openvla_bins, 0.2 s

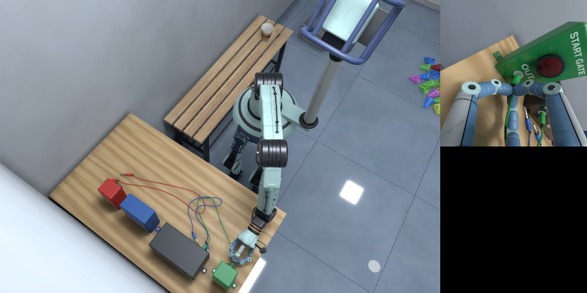R 59 491 1443, -55 84 -5, -80 -54 -26, 1, tips 0 -11 132, 7 3 132, -7 2 133. Base. Camera 1551, 2 -46 -89

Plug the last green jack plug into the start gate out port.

125 132 126 128 128 128 1 128 131 126 126 127 126 130 127 126 128 128 128
